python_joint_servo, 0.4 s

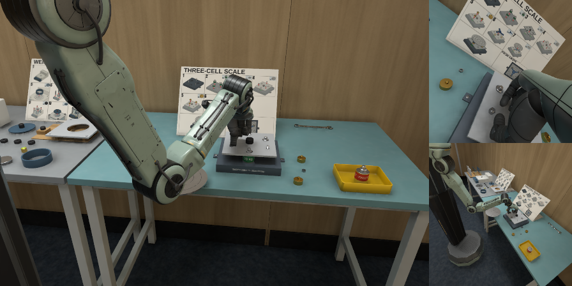R joints -20 17 104 15 -88 -21, 592 263 930, 0 0 -100, 70 71 0, 8, tips 22 37 128, 24 76 131, 8 52 89, -13 49 79. Torso joints 675. Base. Camera 19 -536 1405, 47 77 -44, 86 -52 0
arm.servo_j([-0.353, 0.305, 1.820, 0.256, -1.527, -0.371])
arm.gripper.move(0.008)
arm.move_thumb(0.022, 0.037, 0.128)
arm.move_index(0.024, 0.076, 0.131)
arm.move_middle(0.008, 0.052, 0.089)
arm.move_ring(-0.013, 0.049, 0.079)
torso.move(0.675)
base.move(0.000, 0.000, 0.000)

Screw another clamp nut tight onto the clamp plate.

arm.servo_j([-0.227, 0.376, 1.737, 0.208, -1.499, -0.302])
arm.move_thumb(0.022, 0.037, 0.129)
